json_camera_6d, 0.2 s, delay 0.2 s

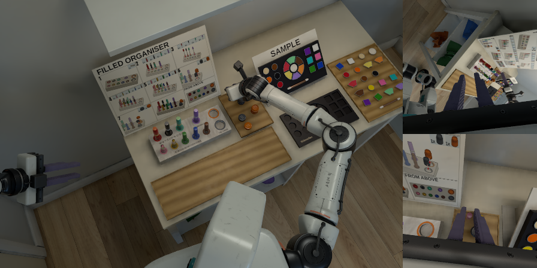R 118 -176 1381, -23 -11 97, 90 -41 17, 19. L -376 107 1065, 53 -7 85, 7 -99 -13, 23. Base. Camera 1284, -1 -38 -92
{"right": {"position": [0.118, -0.176, 1.381], "rotation": [-0.377, -0.905, -0.196, 0.897, -0.409, 0.166], "gripper": 0.019}, "left": {"position": [-0.376, 0.107, 1.065], "rotation": [-0.846, -0.132, 0.517, 0.073, -0.989, -0.132], "gripper": 0.023}, "base": [0.000, 0.000, 0.000]}

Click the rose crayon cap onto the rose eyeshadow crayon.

{"right": {"position": [0.118, -0.168, 1.404], "rotation": [-0.377, -0.905, -0.196, 0.897, -0.409, 0.166], "gripper": 0.019}, "left": {"position": [-0.376, 0.107, 1.065], "rotation": [-0.846, -0.131, 0.517, 0.073, -0.989, -0.132], "gripper": 0.023}, "base": [0.000, 0.000, 0.000]}
